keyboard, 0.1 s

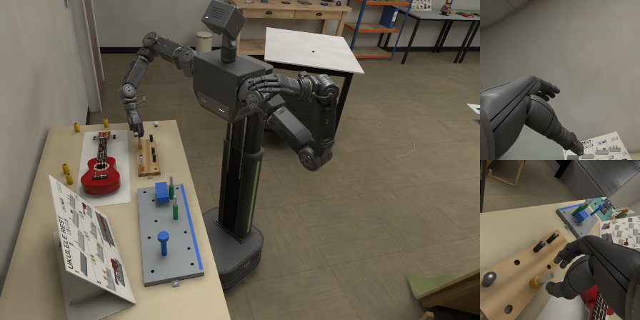R -417 910 1431, 0 100 0, 51 0 -86, 32, tips 12 17 104, 20 61 105, 5 62 105, -9 34 56, -18 33 50. L 92 411 918, -85 53 3, 49 75 45, 81, tips 13 10 103, 18 -89 104, 3 -90 105, -11 -90 102, -24 -88 86. Base. Camera 1844, 5 58 81, 100 -9 0

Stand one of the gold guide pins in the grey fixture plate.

R> f14 x1
